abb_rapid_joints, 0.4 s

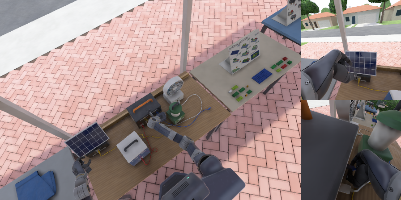R joints 9 49 -36 55 -16 -94 120, 652 -262 33, 40 -3 -92, -11 -99 -1, 2, tips 18 34 106, 19 56 108, 7 45 62, -10 43 56, -22 42 51. L joints 72 84 -56 93 72 -65 50, 579 364 370, 44 -40 -80, -86 -44 -25, 16, tips 16 -25 125, 15 -69 125, 6 -43 74, -10 -40 66, -21 -39 59. Torso joints 551. Base. Camera 106 25 1426, 46 -20 -87, -59 -80 -13
T_ROB_R: MoveAbsJ [8.5,49.3,-35.9,54.9,-15.7,-94.2,120.2], vmax, fine, tool0;
T_ROB_R: g_MoveTo 1.6;
T_ROB_R: Set_thumb [18.2,34.1,106.4];
T_ROB_R: Set_index [18.6,56.1,107.7];
T_ROB_R: Set_middle [6.6,45.3,62.4];
T_ROB_R: Set_ring [-10.2,42.8,55.6];
T_ROB_R: Set_little [-21.7,41.6,50.9];
T_ROB_L: MoveAbsJ [72.4,84.1,-55.5,92.5,72.4,-65.0,49.7], vmax, fine, tool0;
T_ROB_L: g_MoveTo 16.2;
T_ROB_L: Set_thumb [15.5,-24.8,124.9];
T_ROB_L: Set_index [15.0,-68.8,125.4];
T_ROB_L: Set_middle [6.4,-43.2,73.7];
T_ROB_L: Set_ring [-10.2,-40.2,65.6];
T_ROB_L: Set_little [-21.3,-38.7,59.3];
Set_torso [550.7];
Set_base [0.0,0.0,0.0];

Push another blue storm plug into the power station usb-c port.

T_ROB_R: MoveAbsJ [8.3,49.8,-35.7,54.1,-15.6,-94.0,120.3], vmax, fine, tool0;
T_ROB_R: g_MoveTo 2.3;
T_ROB_R: Set_thumb [18.5,32.5,106.4];
T_ROB_R: Set_index [18.5,57.3,107.8];
T_ROB_R: Set_middle [6.7,45.4,62.3];
T_ROB_R: Set_ring [-10.6,42.3,56.0];
T_ROB_R: Set_little [-20.9,40.8,51.8];
T_ROB_L: MoveAbsJ [72.3,84.1,-55.5,92.5,72.4,-65.0,49.7], vmax, fine, tool0;
T_ROB_L: Set_thumb [15.5,-24.9,124.9];
T_ROB_L: Set_index [15.1,-69.1,125.2];
T_ROB_L: Set_middle [6.3,-43.6,73.4];
T_ROB_L: Set_ring [-10.3,-40.1,65.6];
T_ROB_L: Set_little [-20.9,-38.8,59.4];
Set_base [-0.1,0.0,0.0];
